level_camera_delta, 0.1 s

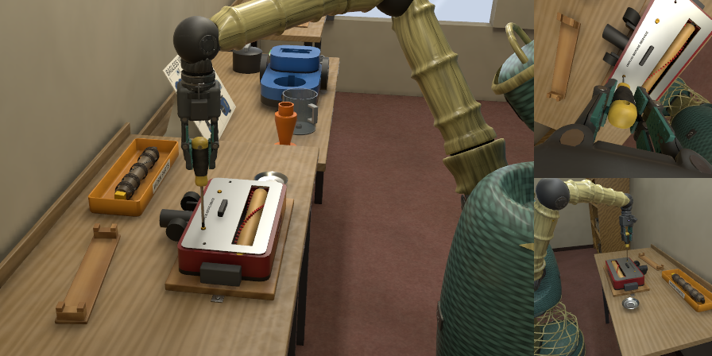R -122 541 1185, 0 100 -1, 99 0 11, 31. Camera 744, 1 44 90, 100 -2 0

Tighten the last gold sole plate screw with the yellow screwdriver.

R500494500501497499491
